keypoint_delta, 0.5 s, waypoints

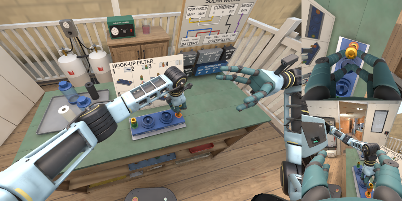R 251 252 267, -99 7 -12, -12 -6 99, 112, tips 19 -66 131, 19 66 131, -19 66 131, -19 -66 131. L 133 497 374, 19 97 11, 51 0 -86, 18, tips 18 16 131, 19 -19 132, -19 -6 127, -19 4 127. Base. Camera 1486, 0 76 65, 100 0 0

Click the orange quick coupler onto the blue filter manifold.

R499500500500500500500500500t500500500r500500500 L510506499493499510509499486t500479491i497535481m500519489r500481488 B500500500
